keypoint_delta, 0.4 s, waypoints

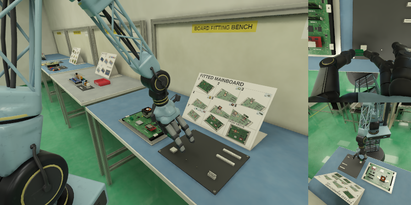R 51 435 626, 20 96 18, 63 2 -77, 20, tips 0 -24 175, 30 97 176, 0 20 177, -30 100 175. Base. Camera 527, -2 41 91, 100 5 0

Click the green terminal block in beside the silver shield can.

R403496619493497505475502528t500521492i500500500m500471487r500500500 B500500500
